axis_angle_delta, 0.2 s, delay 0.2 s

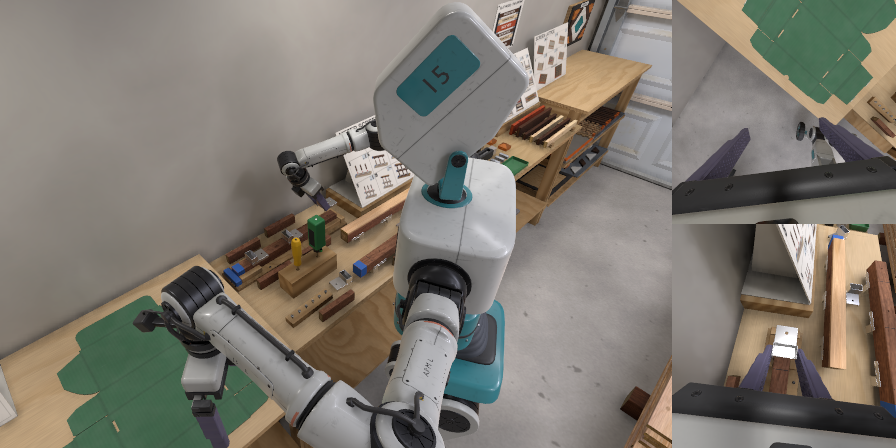R 498 -389 119, -23 -44 -87, -88 47 0, 43. L 346 455 358, 0 0 -100, 33 -94 0, 128. Base. Camera 63 718 1020, 25 -72 -64, -95 -32 -1

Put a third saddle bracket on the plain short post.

right position: 0.7 1.4 -2.1; rotation: -0.02 0.44 -0.90 0.1; gripper: 3.3
base: 0.0 0.0 0.0
